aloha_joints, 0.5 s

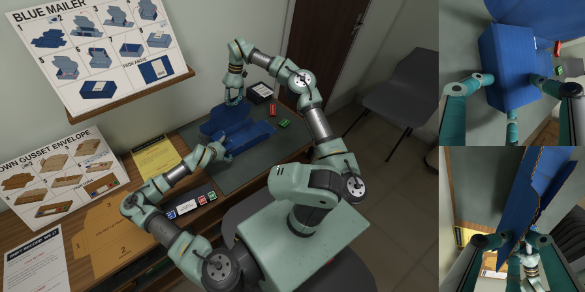R joints 116 20 -110 46 -92 121 -6, 610 -175 237, -7 24 -97, -98 15 11, 0, tips 0 -7 145, 7 5 145, -3 7 145. L joints 78 27 -79 116 -140 67 15, 509 -70 75, 37 -64 -67, 34 -57 75, 66, tips 0 41 146, 36 -20 147, -35 -20 147. Torso joints 286. Base. Camera -42 234 862, 57 -29 -77, -52 -85 -6
[1.354, 0.469, -1.383, 2.019, -2.451, 1.164, 0.256, 0.46, 0.000, 0.041, 0.146, 0.036, -0.020, 0.147, -0.035, -0.020, 0.147, 2.032, 0.347, -1.925, 0.798, -1.603, 2.104, -0.112, 0.00, 0.000, -0.007, 0.145, 0.007, 0.005, 0.145, -0.003, 0.007, 0.145, 0.286, 0.000, 0.000, 0.000]

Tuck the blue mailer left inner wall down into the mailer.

[1.524, 0.264, -1.503, 1.918, -2.522, 1.554, 0.463, 0.46, 0.000, 0.041, 0.146, 0.036, -0.020, 0.146, -0.034, -0.020, 0.147, 2.035, 0.369, -1.913, 0.853, -1.600, 2.085, -0.069, 0.28, 0.000, 0.022, 0.125, -0.026, -0.015, 0.112, 0.028, -0.016, 0.110, 0.286, 0.000, 0.000, 0.000]
